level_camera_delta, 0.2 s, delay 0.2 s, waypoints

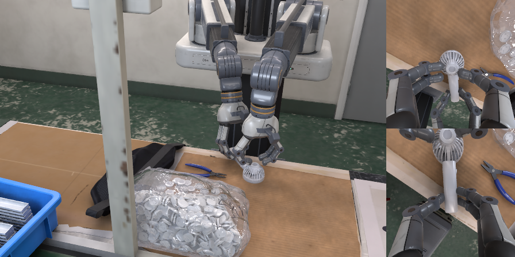R 136 600 964, 12 94 -33, -91 -2 -40, 19, tips 0 -18 145, 12 18 146, -12 18 146. L 177 577 876, -1 100 0, -96 -1 -27, 23, tips 0 21 130, 12 -20 131, -12 -20 131. Camera 624, 1 48 88, 100 -2 0

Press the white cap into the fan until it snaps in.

R499499500500500500485t500520491i500483494m500483494 L516502504501500500499t500500500i500500500m500500500
